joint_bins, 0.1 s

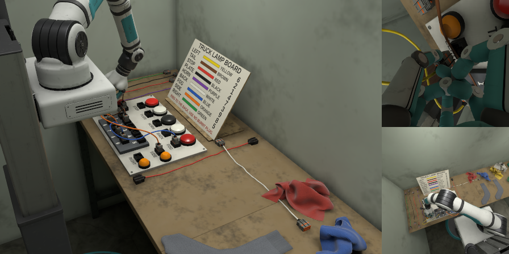R joints -49 65 89 40 50 101, 282 447 75, -54 12 -83, 4 -98 -17, 15, tips 0 -20 151, 25 -8 108, -4 -5 133, -7 18 144, 20 6 93. Torso joints 876. Base. Camera -124 -1027 894, 41 73 -54, 87 -49 1

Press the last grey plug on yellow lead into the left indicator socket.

128 128 127 128 128 128 1 128 128 128 128 128 128 128 128 128 128 128 128 128 128 128 128 128 128 128
